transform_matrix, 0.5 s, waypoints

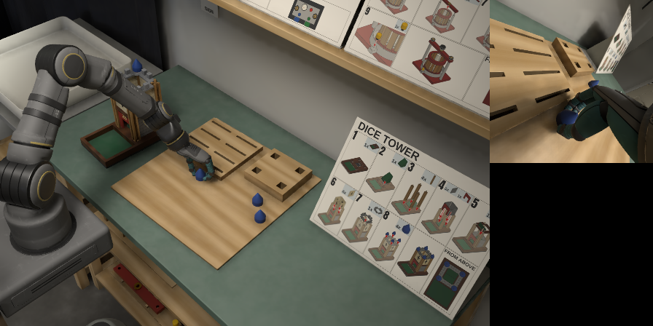R 505 -34 23, 0 0 -100, 43 -90 0, 23, tips 13 21 105, 20 56 105, 5 56 105. Base. Camera -201 -939 1119, 51 53 -68, 71 -70 0
matrix: 0.902 0.432 -0.003 0.505 0.432 -0.902 -0.001 -0.034 -0.004 0.000 -1.000 0.023; gripper: 0.023; thumb: 0.013 0.021 0.105; index: 0.020 0.056 0.105; middle: 0.005 0.056 0.105
base: 0.000 0.000 0.000

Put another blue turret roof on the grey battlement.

matrix: 0.869 0.494 -0.002 0.513 0.494 -0.869 -0.002 0.006 -0.002 0.001 -1.000 0.111; gripper: 0.007; thumb: 0.014 0.038 0.100; index: 0.018 0.046 0.102; middle: 0.005 0.048 0.102
